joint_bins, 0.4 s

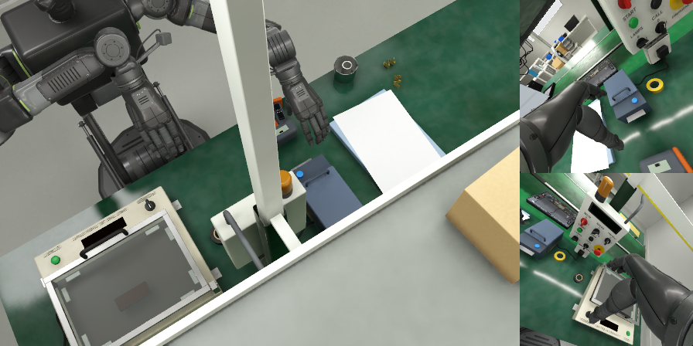R joints 128 8 -84 93 -94 95 -95, 431 69 401, 0 0 -100, 100 0 0, 96, tips 15 -12 123, 21 106 124, 4 106 125, -13 107 122, -28 104 102. L joints 38 47 -1 111 46 -94 15, 508 383 216, 11 0 -99, -99 0 -11, 96, tips 15 12 123, 21 -101 126, 4 -107 126, -12 -107 122, -28 -105 102. Torso joints 251. Camera 1069 19 1401, -39 16 -91, 52 85 -8

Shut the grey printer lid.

done
